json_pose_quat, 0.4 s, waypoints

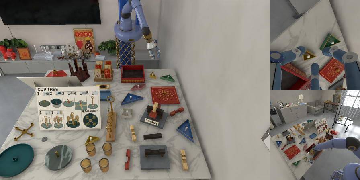R 647 221 167, 28 35 -89, 89 25 37, 40, tips 0 -31 147, 22 13 147, -23 13 147. Base. Camera 2118 -166 1027, -76 10 -64, 13 99 0
{"arm": {"position": [0.647, 0.221, 0.167], "rotation": [0.011, 0.567, 0.791, 0.229], "gripper": 0.040, "thumb": [0.000, -0.031, 0.147], "index": [0.022, 0.013, 0.147], "middle": [-0.023, 0.013, 0.147]}, "base": [0.000, 0.000, 0.000]}

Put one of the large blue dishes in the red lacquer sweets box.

{"arm": {"position": [0.706, 0.295, 0.126], "rotation": [-0.032, 0.676, 0.675, 0.293], "gripper": 0.025, "thumb": [0.000, -0.022, 0.145], "index": [0.015, 0.009, 0.144], "middle": [-0.016, 0.009, 0.144]}}
